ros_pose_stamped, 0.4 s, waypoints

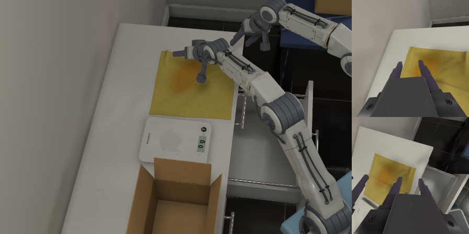R 900 -16 570, 40 14 -91, -43 -84 -32, 45. L 980 166 574, 70 3 -71, -33 -87 -37, 45. Camera 32 790 1990, 46 -27 -85, -59 -81 -6
right_pose: {position: {x: 0.9004, y: -0.0157, z: 0.5703}, orientation: {x: -0.943, y: 0.253, z: -0.180, w: 0.121}}
right_gripper: {position: 0.0449}
left_pose: {position: {x: 0.9797, y: 0.1664, z: 0.5741}, orientation: {x: -0.895, y: 0.232, z: -0.363, w: 0.113}}
left_gripper: {position: 0.0448}

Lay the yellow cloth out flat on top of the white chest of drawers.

right_pose: {position: {x: 0.8651, y: -0.0318, z: 0.6239}, orientation: {x: -0.967, y: 0.130, z: -0.191, w: 0.106}}
right_gripper: {position: 0.0539}
left_pose: {position: {x: 0.8909, y: 0.1792, z: 0.6263}, orientation: {x: -0.946, y: 0.120, z: -0.293, w: 0.066}}
left_gripper: {position: 0.0538}
